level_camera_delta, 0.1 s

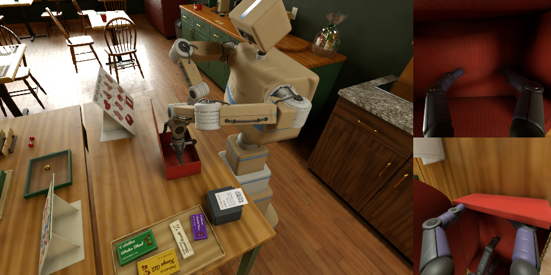R -172 751 879, -56 82 -9, 81 57 16, 58, tips 0 -38 146, 0 36 146. L -116 807 725, -1 100 1, 29 1 -96, 68, tips 0 42 146, 0 -42 147. Base. Camera 825, 1 66 75, 100 -2 0

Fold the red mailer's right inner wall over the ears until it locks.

R501503502501499498486t500505500i500498500 L502502500500500500496t500498500i500501500 B500500500
